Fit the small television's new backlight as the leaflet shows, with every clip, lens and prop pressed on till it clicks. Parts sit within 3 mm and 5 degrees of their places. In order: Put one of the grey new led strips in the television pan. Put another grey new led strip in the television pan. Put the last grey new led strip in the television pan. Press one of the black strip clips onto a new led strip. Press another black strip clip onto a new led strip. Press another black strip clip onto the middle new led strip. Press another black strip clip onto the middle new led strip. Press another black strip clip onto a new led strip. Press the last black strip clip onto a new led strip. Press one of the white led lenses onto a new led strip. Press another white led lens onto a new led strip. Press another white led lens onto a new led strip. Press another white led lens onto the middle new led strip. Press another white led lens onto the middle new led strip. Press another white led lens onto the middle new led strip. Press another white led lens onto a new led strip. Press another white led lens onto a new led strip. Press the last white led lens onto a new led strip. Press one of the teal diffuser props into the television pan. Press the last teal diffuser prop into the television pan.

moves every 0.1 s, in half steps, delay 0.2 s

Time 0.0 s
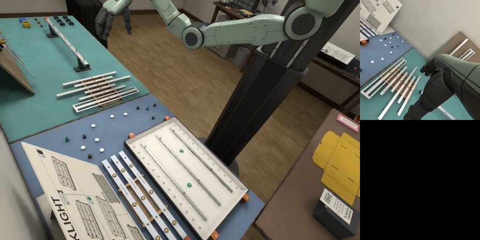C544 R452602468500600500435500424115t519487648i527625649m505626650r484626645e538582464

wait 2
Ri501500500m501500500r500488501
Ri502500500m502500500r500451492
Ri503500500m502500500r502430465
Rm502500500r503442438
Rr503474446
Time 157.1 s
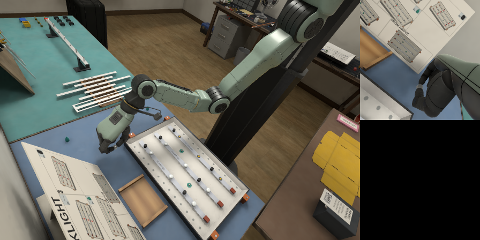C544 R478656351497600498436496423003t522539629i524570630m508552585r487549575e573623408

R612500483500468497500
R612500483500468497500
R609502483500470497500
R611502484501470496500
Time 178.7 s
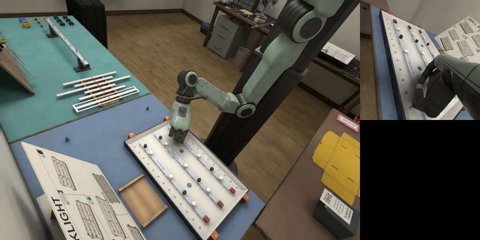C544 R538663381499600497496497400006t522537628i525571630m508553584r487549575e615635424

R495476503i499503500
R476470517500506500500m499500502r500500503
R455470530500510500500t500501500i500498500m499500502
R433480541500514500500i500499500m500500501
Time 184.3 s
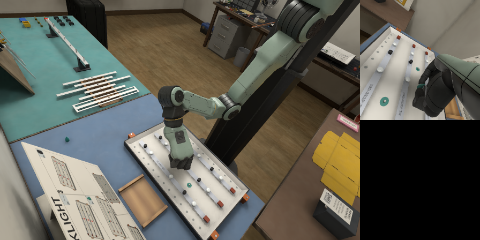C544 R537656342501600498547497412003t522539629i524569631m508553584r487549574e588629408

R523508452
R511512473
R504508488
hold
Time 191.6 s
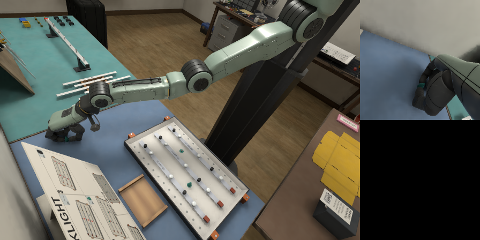C544 R429668360495600499402495478003t522540628i524572630m508552589r487548579e539592398

Rt500500499m500500498r500500498
Ri500500499m500500496r500500497
Rt500503499i500497499r500500496
Rt500502500m500500496
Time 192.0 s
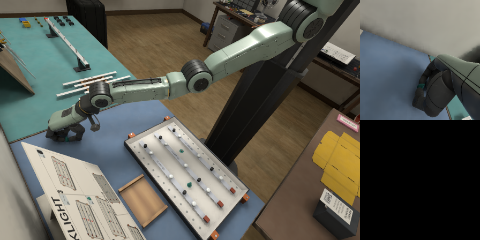C544 R428668360495600499402495478003t522539628i524570631m508552589r487548579e539593398

R500498500i500498500m500500497r500501497
R500488500
R501476498r500501499
R514466499500502500500
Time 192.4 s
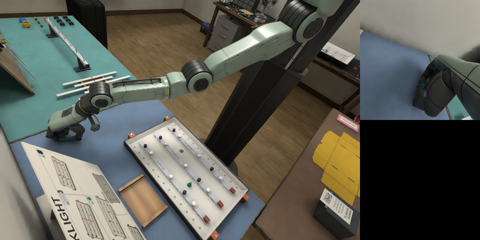C544 R428668360495600499402495478002t522540628i524569630m508552584r487549575e539593398

R527462501500504500500r500500501
R537464502500504500500m500500501
R550472502500508500500
R562482503501512498500
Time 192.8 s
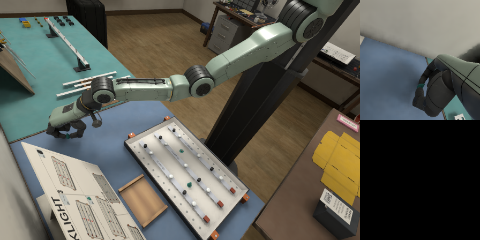C544 R431661360495600499402495480002t522540629i524570631m508552583r487550574e544599399

R572488504501514498500
R583492503501516498500
R593496506501518498500
R599500505501520498500
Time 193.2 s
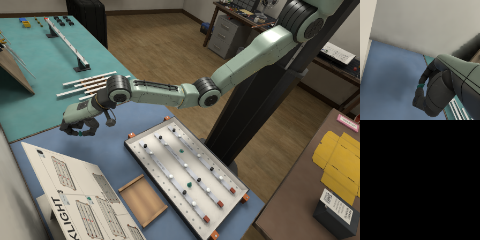C544 R444656361494600499401494488002t522540629i524570631m508552584r487549574e557611401

R601502505500520497500
R603502503500520497500
R601502505501520498500
R603504506503520497500
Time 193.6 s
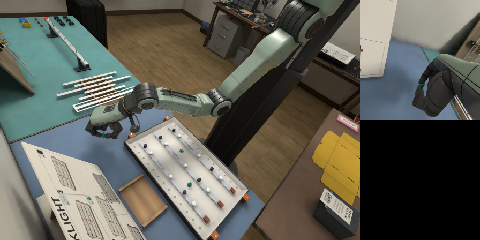C544 R466655362494600500400494502002t522540629i524570631m508552584r487549574e574623403

R603504503501520496500
R603502503500520497500
R601502505501520498500
R601502505503520497500
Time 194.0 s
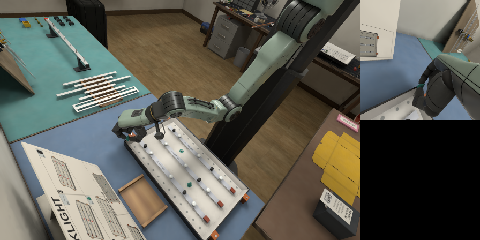C544 R488656363494600500402494518002t522540629i524570631m508552584r487549574e590630406

R603504503503520497500
R601504505500520497500
R603504506500520497500
R601502505503518497500
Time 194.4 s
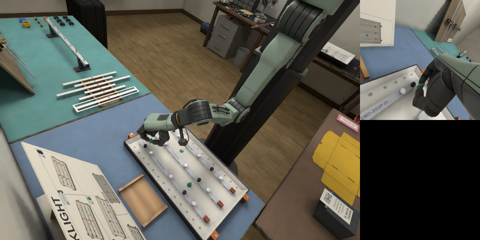C544 R511656364494600501406494532002t522540629i524570631m508552584r487549574e603633411

R600504504503514497500
R590508503500508497500
R574510504
R550512502
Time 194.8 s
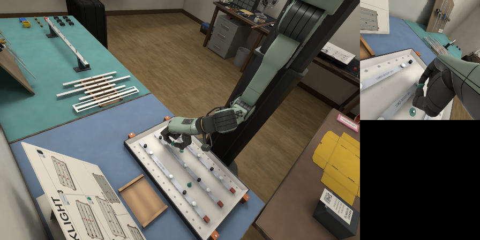C544 R533656365494600502411494545002t522540629i524570631m508552584r487549574e613635418

R528512500
R513510500
R503504500
hold
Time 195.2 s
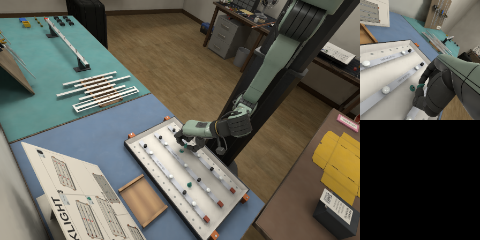C544 R545658366494600502411494546002t522540629i524570631m508552584r487549574e617635423

hold
R491506498
R484516495t500503499m500500499
R484520495t501503499i501497499r500500499
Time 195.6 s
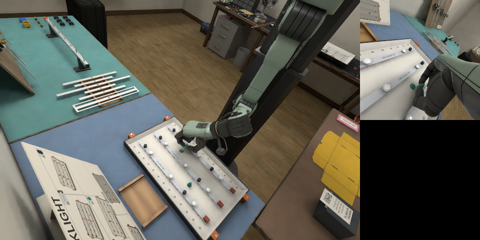C544 R546659366495600502411495546002t522540629i524570631m508552584r487549574e617635424

R490520497m500500498r500500498
R496518499
R497516500t500503499
R500512500500500500500
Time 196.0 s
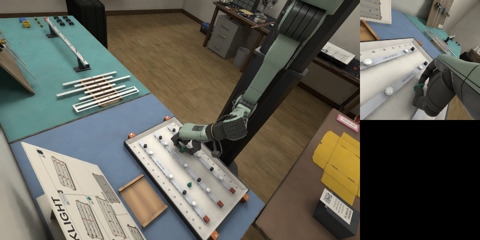C544 R543663365495600502411495546001t523540628i525569631m508552583r487550573e617635423

R500510500
hold
hold
R500502500t501502500i500499500m500500499
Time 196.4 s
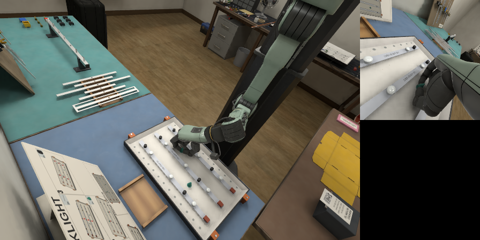C544 R542665365495600502411495546001t522540628i525569630m508552582r487549572e617635423

R500500500t500501500
Rt500499500i500501500m500500501
R500498500m500500501
Rt500499500i500501500
R500496500t500499500i500501500
Rt500497500i500503499
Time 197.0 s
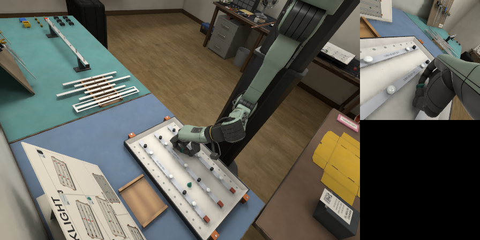C544 R542665365495600502411495546003t522539628i525570631m508552582r487549572e617635423

R500492500t500496500i500504500
R500482500t500497500i499505500m500500502r500500502
R496472502500498500500t500499500m500500505r500499504
R487460510500488500500t500501500i499502500m500500505r500499505
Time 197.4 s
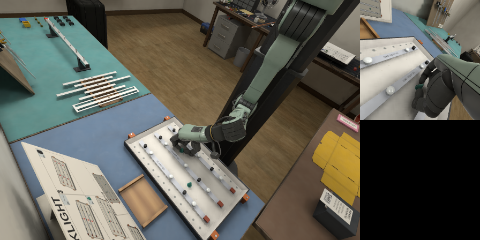C544 R542664365495600502411495546008t522536628i525573630m508552582r487549573e617635423

R476450520501476498500t500499500i499503500m500500504r500499504
R466454529501470498500t500495500i499506500m500500503r500500503
R457462534500466500500t500491502i499509500
R450470537500464500500t500490501i499510500
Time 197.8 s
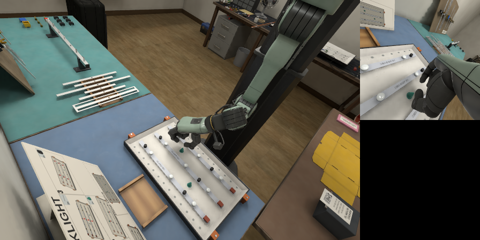C544 R539654367496600502406496534011t522535628i523578630m508552588r487548578e617635423

R447474540500464500500t499489504i498510504r500500501
R448478542500464500500t498492505i498508506
R448480542500466500500t498495504
R446482541500466500500t500498502
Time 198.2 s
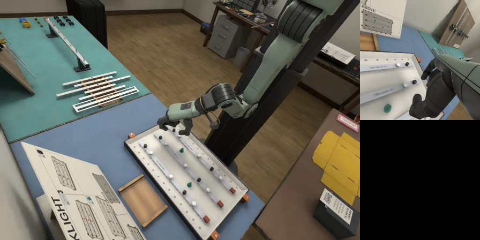C544 R528648376497600501400497507030t521522631i521590633m508552589r487548580e617635424

R444484540500464500500
R446486541502464501500
R446484541503466500500
R446484541501466498500
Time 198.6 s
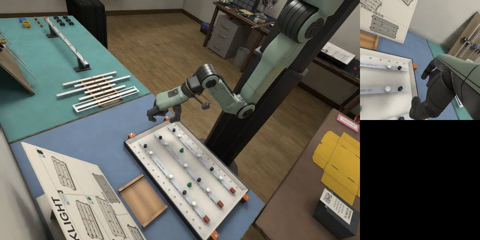C544 R516644385498600500402498480035t521519635i521593636m508552589r487548580e613635422

R445484543500466500500
R444484544500468500500
R445482543500474500500
R453484536500486500500
